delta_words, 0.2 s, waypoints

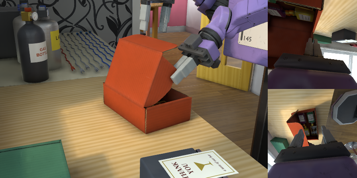R 60 152 921, -11 99 -8, 83 14 54, 62. L 106 250 739, -67 60 -42, 52 -2 -85, 6. Base. Camera 1119, 0 36 93, 100 0 0

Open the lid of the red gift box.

R right 0 L up 1 tipleft 1 close 6 B500500500
